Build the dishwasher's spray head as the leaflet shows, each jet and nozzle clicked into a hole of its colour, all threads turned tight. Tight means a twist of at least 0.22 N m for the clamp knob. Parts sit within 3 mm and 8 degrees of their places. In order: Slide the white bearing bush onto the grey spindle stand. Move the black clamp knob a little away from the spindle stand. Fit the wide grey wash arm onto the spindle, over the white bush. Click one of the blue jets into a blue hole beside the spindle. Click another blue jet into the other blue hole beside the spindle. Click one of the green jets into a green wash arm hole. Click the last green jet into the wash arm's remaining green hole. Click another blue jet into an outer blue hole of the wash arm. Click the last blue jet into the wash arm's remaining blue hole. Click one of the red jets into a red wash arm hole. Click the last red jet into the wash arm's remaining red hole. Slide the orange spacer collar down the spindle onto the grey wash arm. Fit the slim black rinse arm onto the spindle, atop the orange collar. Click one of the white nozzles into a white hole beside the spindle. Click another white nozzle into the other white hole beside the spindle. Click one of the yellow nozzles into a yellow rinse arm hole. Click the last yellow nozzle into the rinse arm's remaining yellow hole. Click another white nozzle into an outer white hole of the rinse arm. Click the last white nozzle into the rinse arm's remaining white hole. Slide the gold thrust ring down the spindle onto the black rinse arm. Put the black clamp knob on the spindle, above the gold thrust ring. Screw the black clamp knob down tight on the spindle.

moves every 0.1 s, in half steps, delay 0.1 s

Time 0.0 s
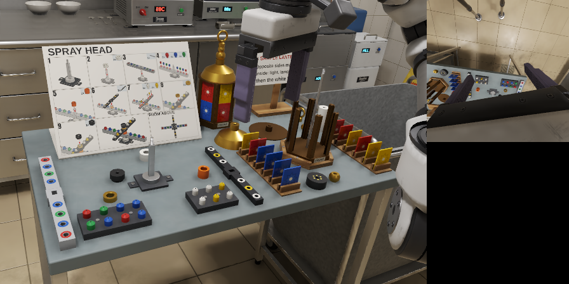C527 R522553384500600500435500424110e594527429

hold
B505500500
B516500500
B533500499
B547500499
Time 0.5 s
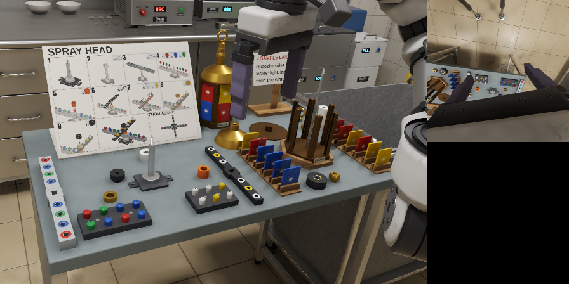C527 R518553388499600501435500424110e590527433

B557500499
B559500499
B556500499
B547500499
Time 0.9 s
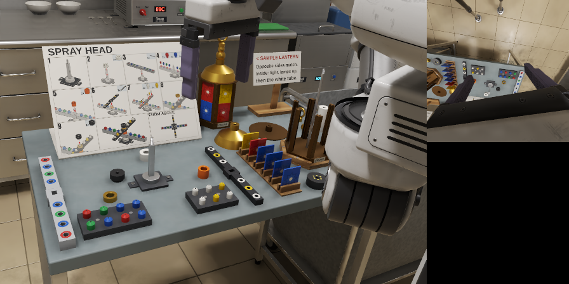C527 R502553402500600500434500424110e577527445

B534500500
B518500500
hold
hold
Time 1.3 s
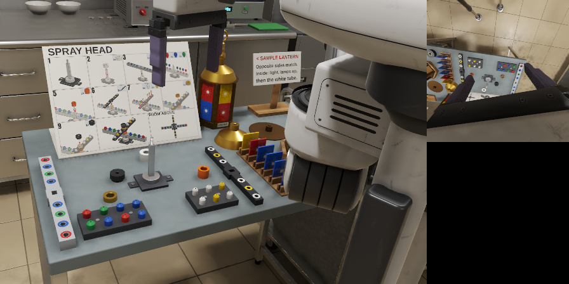C527 R493554411500600500434500424110e565527455

hold
hold
hold
hold
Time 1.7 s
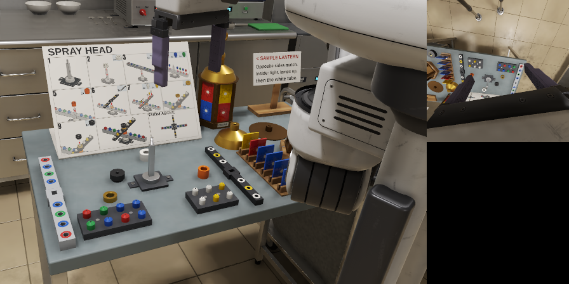C527 R493553410500600500434500425110e566527455

R496506513500502500460
R489512532500502500460
R483522556500506500460
R478528573500510500460
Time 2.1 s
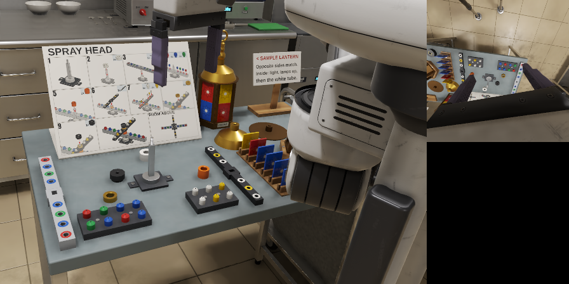C527 R491556416500600500433500426089e566530456

R474534584500514500463e510528512
R472538588500516500500e510526511
R472542588500516500500e506528511
R474546584500516500500e502530514
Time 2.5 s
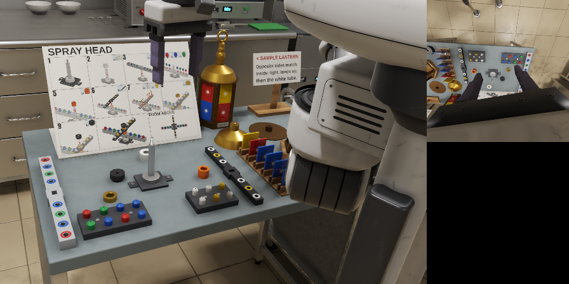C527 R486564433500600499426500433070e567536459

R473550580502514502500e500528512
R476548573502512502500
R481538558
R487524541
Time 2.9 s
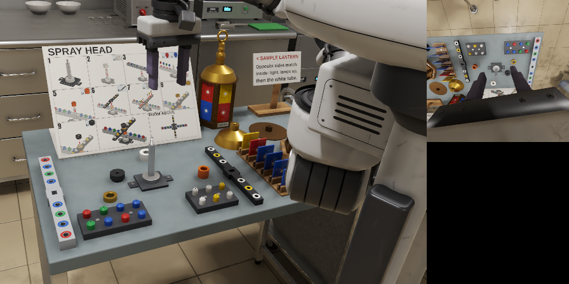C527 R481573448500600500420500439052e567542461

R493512521
hold
hold
R500498498500502500500
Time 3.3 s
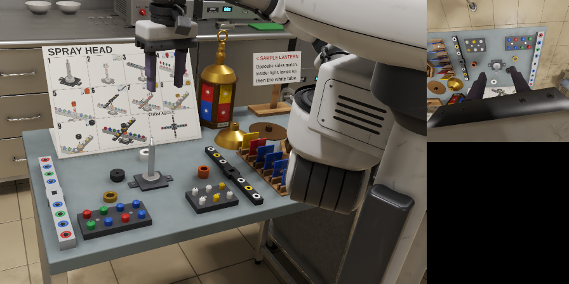C527 R480575451500600500421500439052e566543462

hold
R500500500
R500504502
R497516509
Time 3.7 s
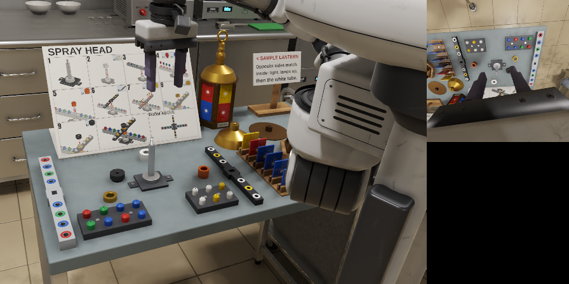C527 R480575451500600500420500440052e566543462

R493534519498502498500e499512504
R487552543493504495500e498498500
R483564566489506494500e488504504
R479566579487508492500
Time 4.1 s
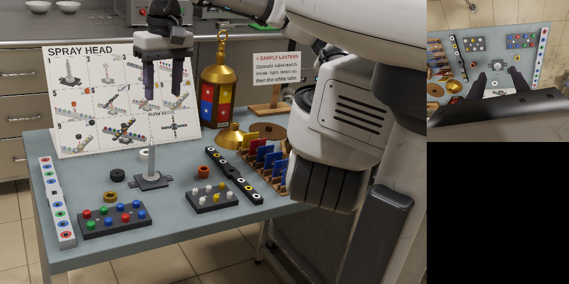C527 R478584459503600496419500442052e565544463

R475566583487510492500
R474564586486510490500
R474562586484510490500e445514511
R476564585482512489500e441510508
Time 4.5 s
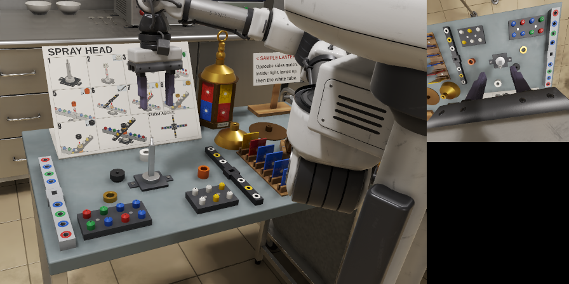C527 R473598476509598484415500448052e556551466

R476564585484512490500
R475570581484512490500
R476574577485510492500
R477582571485510492500
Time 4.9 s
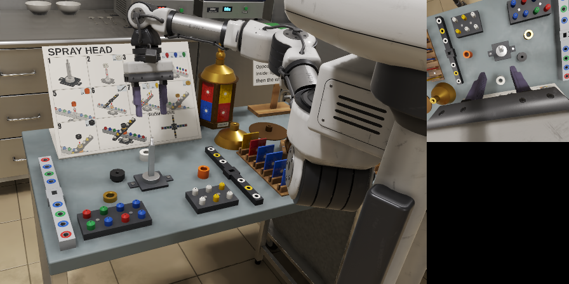C527 R468611492514595471411500455052e541558468

R480590562485510494500
R484598547489508494500
R489598532491506495500
R495580517
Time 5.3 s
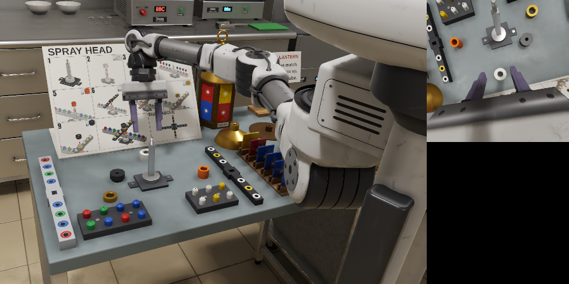C527 R465630502517591461408500460052e525571467

R497558507
R498530502
hold
hold
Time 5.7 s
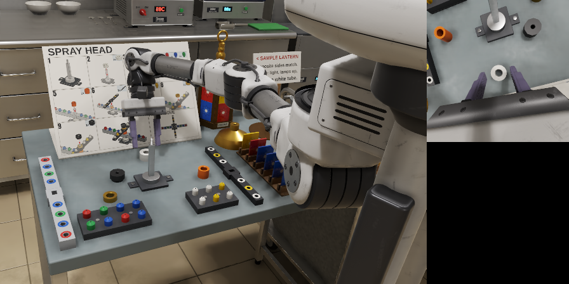C527 R465638503517591461408500461052e523575466

hold
R500524498
R501544496
R501544496
R500522500
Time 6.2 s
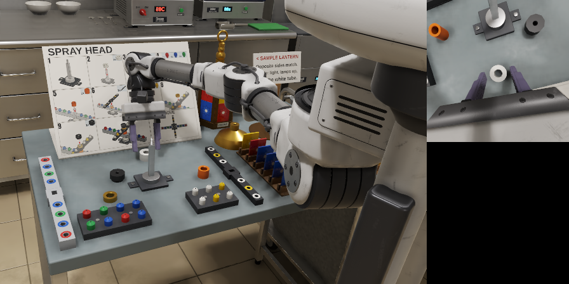C527 R465644503517591461408500461052e523579466

R498508500
R500502500
hold
R500500500500500500460
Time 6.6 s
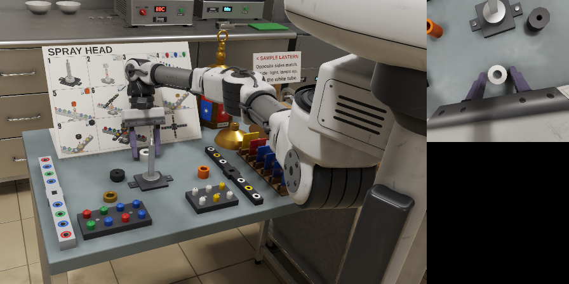C527 R465645503517591461408500461052e523579466

R500500500500500500460
R500500500500500500460
R500500500500500500460
R500500500500500500462
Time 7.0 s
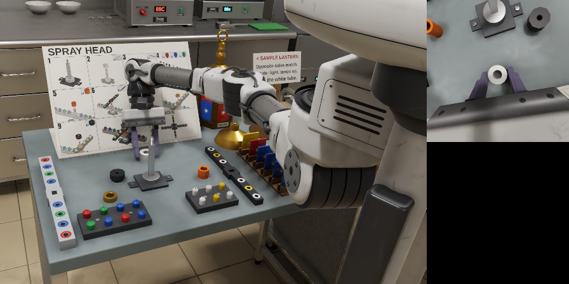C527 R465645503517591461408500461037e523579466

hold
R500496500
R500478500
R502454498
R502422489
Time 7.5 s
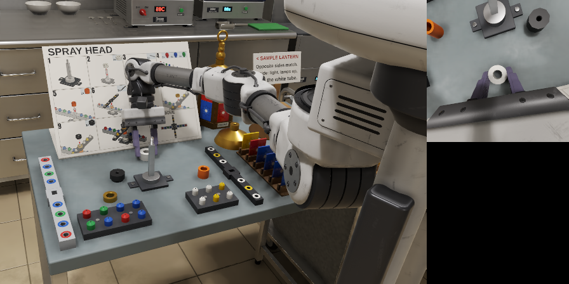C527 R465644503517591461408500461037e523578466

R506402477
R511396456
R516404437e564426505
R521414421e571422500
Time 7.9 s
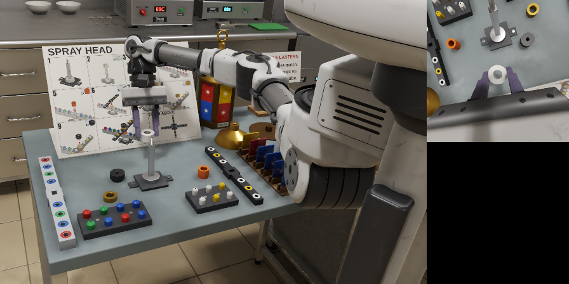C527 R467624496516591462408500461037e534565468

R524424413498500498500
R524442411
R521460417
R513490443
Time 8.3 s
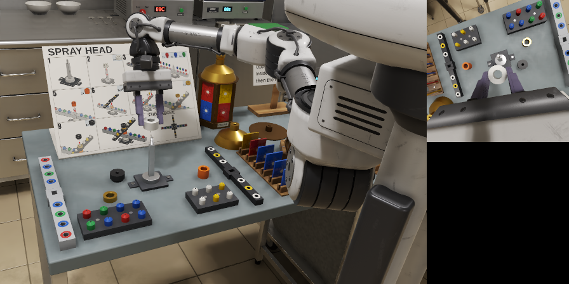C527 R471610479517591462408500461037e547554467

R505514471
R501520492
R500510498
hold
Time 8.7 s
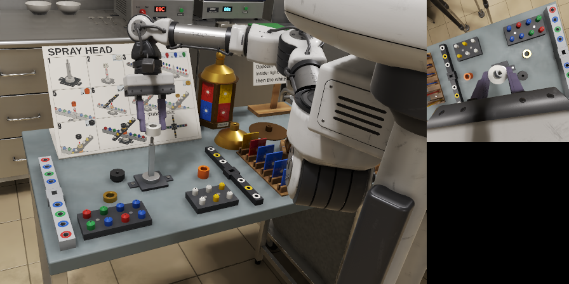C527 R472611474517591461408500461037e549555468

hold
hold
R500520500
R498538500
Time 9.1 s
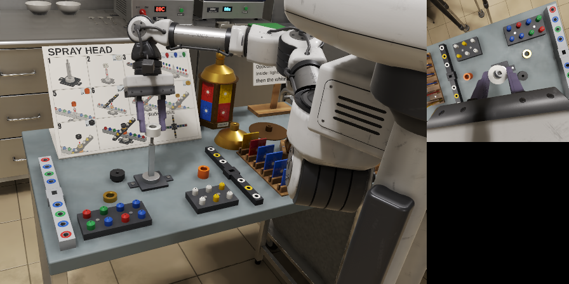C527 R472611474517591461408500461037e549555468

R498542500
R498530500
R500520500
R500514500
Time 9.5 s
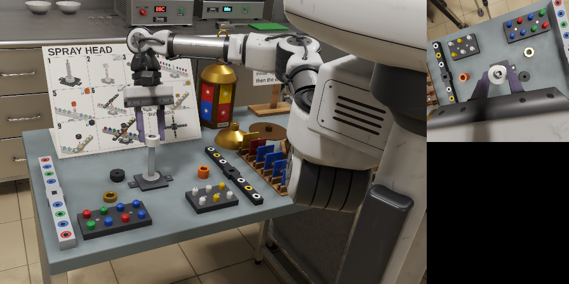C527 R472619474517591461408500461037e549560468

R500510500
hold
hold
hold
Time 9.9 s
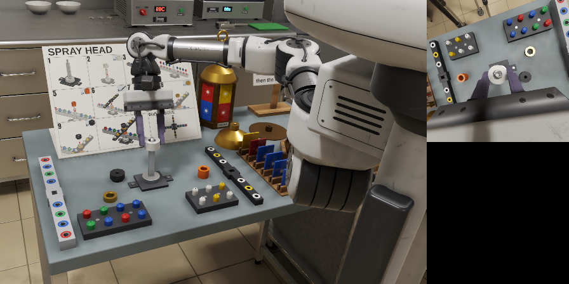C527 R472621474517591461408500461037e549560468

R500510500
R500526500
R500546500
R500560500
R500568500e496528503
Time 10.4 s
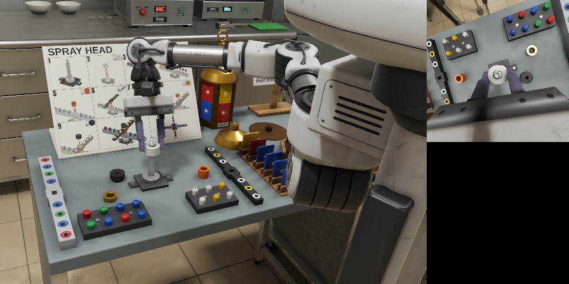C527 R472627474517591461408500461037e549565469

R500566502
R500552500
R500538500
R500520500
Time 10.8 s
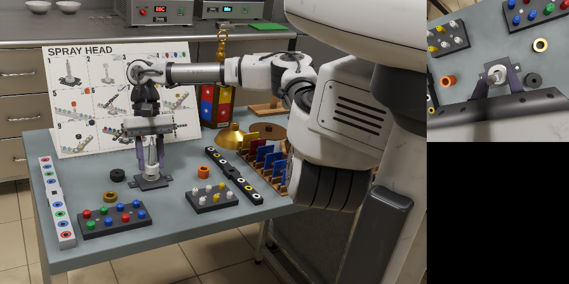C527 R472639474517591461408500460037e548570469

hold
hold
R500502500500500500515
hold
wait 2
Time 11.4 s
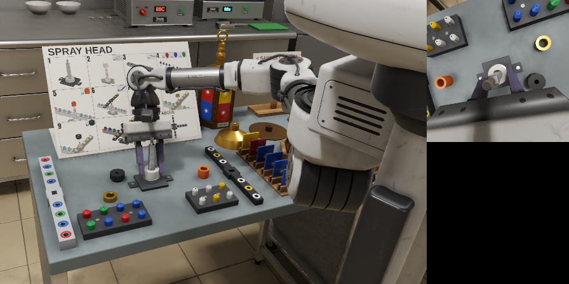C527 R472641474517591461408500460037e548570469

hold
hold
R500488500500502500500
R500468502
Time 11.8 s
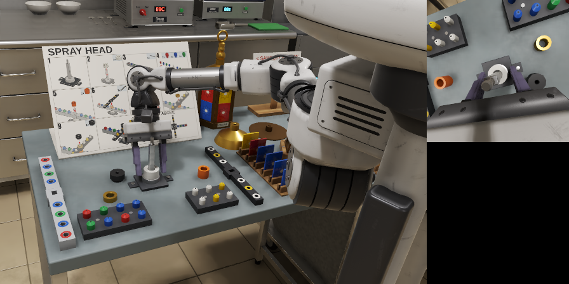C527 R472640474517591461408500461052e548570469

R492454513506520501500
R477452534515548504500
R462460551521570503500
R454472554522580500500
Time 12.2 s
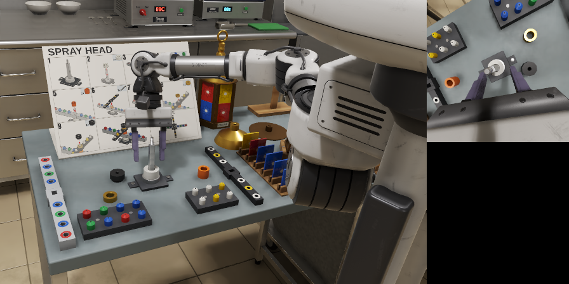C527 R469632478507593465402500482052e550566469

R451484545522584498500
R446494529524584496500
R446502507523584492500
R452508482520584486500
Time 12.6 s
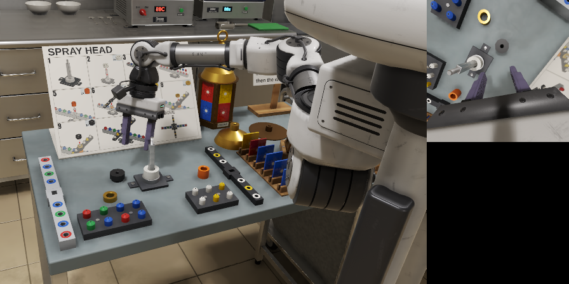C527 R458629486492598484411501546052e548557468

R463518460518584485500
R473528446517584481500
R483538448513568484500
R490542465507540491500
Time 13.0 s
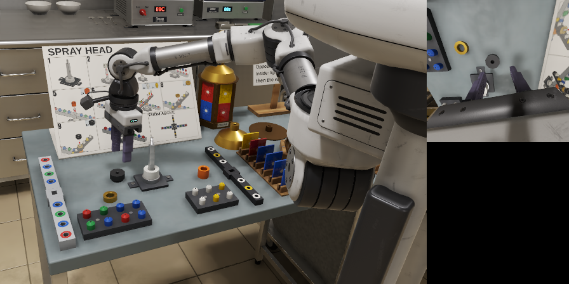C527 R452633478498600498445501584052e541550466

R497536484502518498500e482502499
hold
R500504498
hold
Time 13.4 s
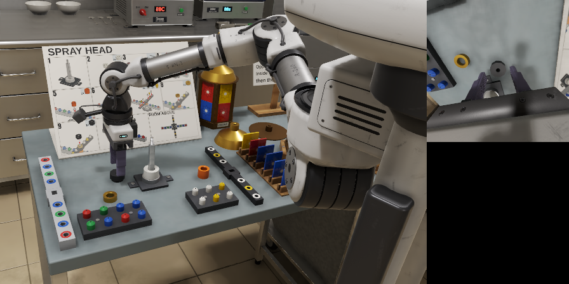C527 R451639474500600500456500590052e537549466

R500500500
R500512502
R500534500
R498542500
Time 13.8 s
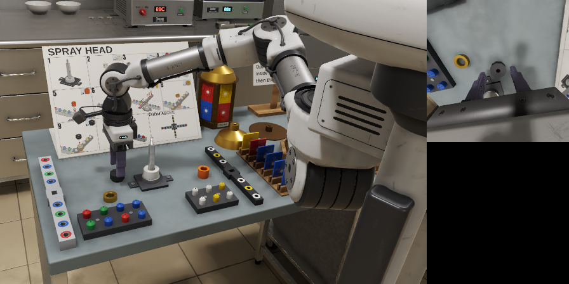C527 R451641474500600500456500590052e536550466

R498532500
R500514500
hold
R500502500
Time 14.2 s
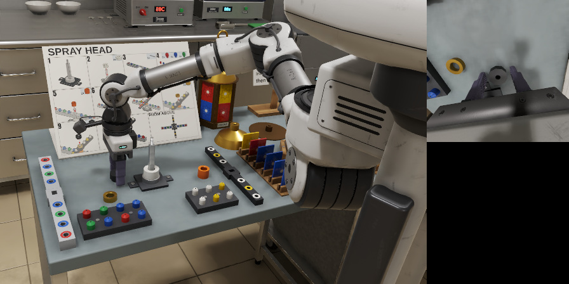C527 R451646474500600500456500590052e535553467

hold
R500500500500500500460
R500498500500500500460
R500500500500500500460
R500500500
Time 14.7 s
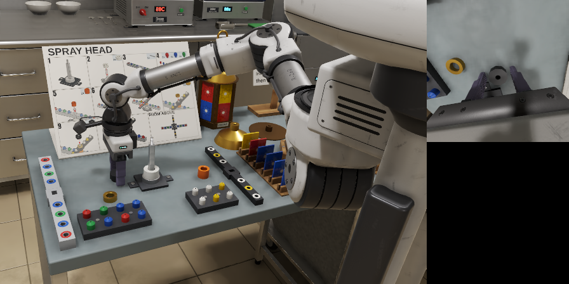C527 R451646474500600500456500590052e535553467

R500500500500500500460
R500500500500500500463
hold
hold
R500492500
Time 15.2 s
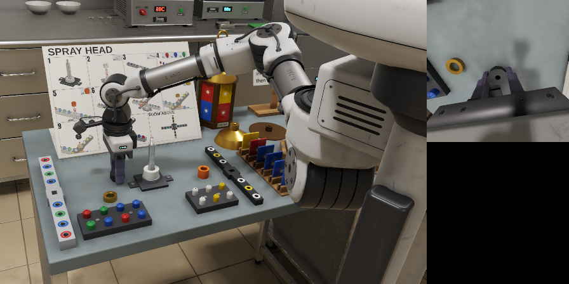C527 R451647474500600500456500590036e535554467

R500480500
R490466500
R473460498
R457476495
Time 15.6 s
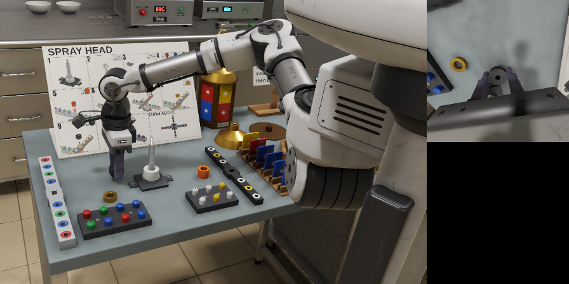C527 R449641474500600500456500590036e534551466

R451506496
R461530496
R480536499
R496528501
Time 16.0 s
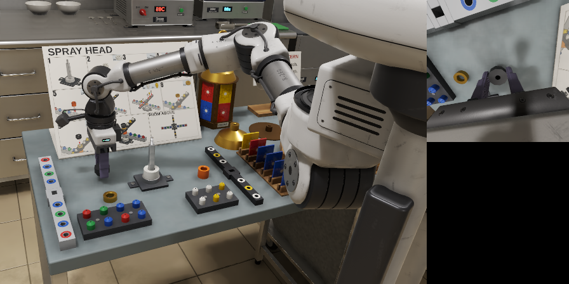C527 R441644474500600500456500590036e527555465

R500516500
hold
hold
hold
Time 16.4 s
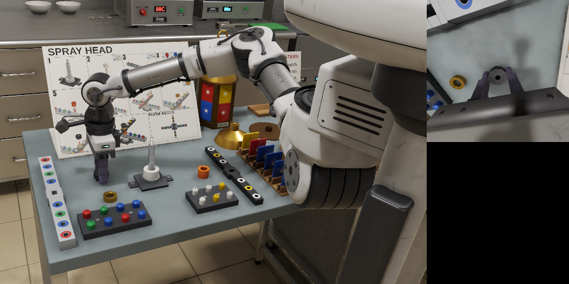C527 R441646474500600500456500590036e526556465

R500500502500500500514
hold
R500500500
hold
hold
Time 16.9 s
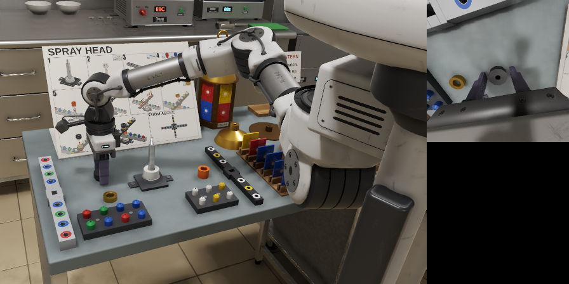C527 R441646474500600500456500590050e526556466

hold
R500488500
R500468500
R495450493500484500497
R484442476500452500500
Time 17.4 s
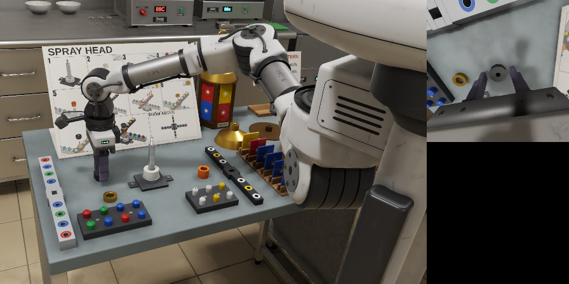C527 R441641473500600500453500588050e527553465

R471452462500426500500
R466470455500416500500
R466486453500414500500
R466492455500412500500
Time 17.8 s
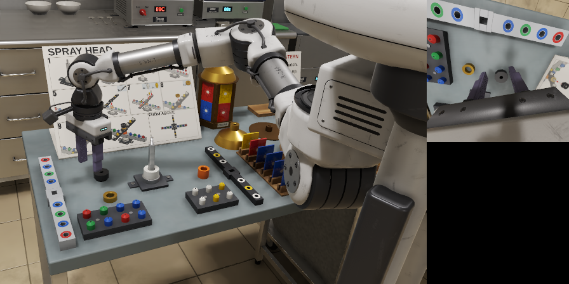C527 R434634465500600500413500550047e523552464

R466496455500410502500
R464498453500410502500
R463502451500412502500
R458506446500414500500
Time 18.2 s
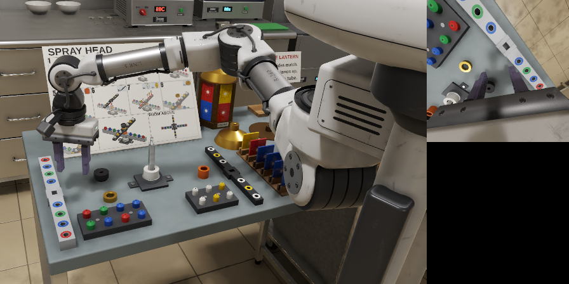C527 R427633455500600500401500489047e516556462

R463516449500430500500
R474528464500458500500
R487528484500482500500
R495516495
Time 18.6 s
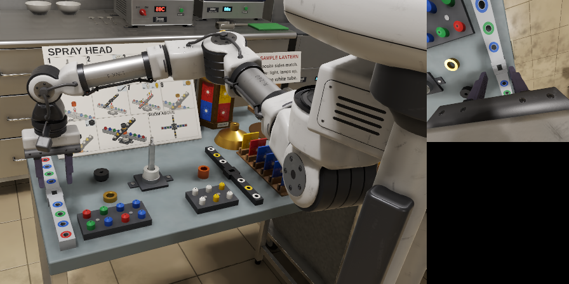C527 R421638448500600500410500456047e510560460

hold
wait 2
R500500500
R500510498
R499530496500498500500
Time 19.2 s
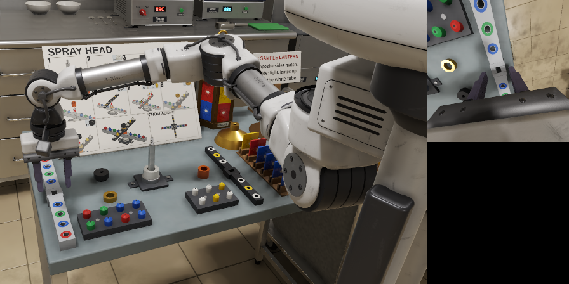C527 R421638447500600500411500455047e509560460

R497538496
R498530498
R500514500500500502460
R500504500500500502460
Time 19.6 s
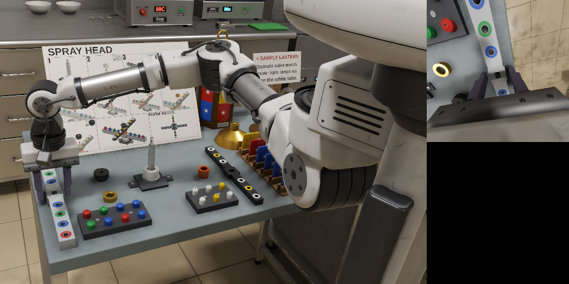C527 R421644447500600500411500454047e508563460

R500500500500500500460
R500500500
R500500500500500500460
hold
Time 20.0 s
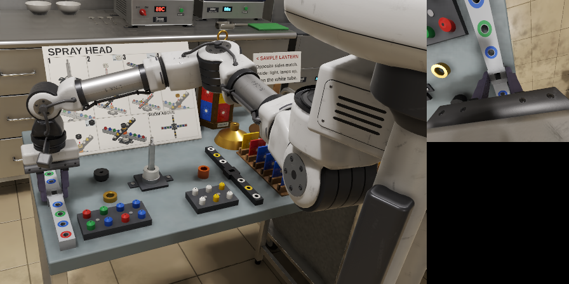C527 R421645447500600500411500454034e508563460

R500490500
R500470500
R505438503500508500500e510458498
R515408508500526500500
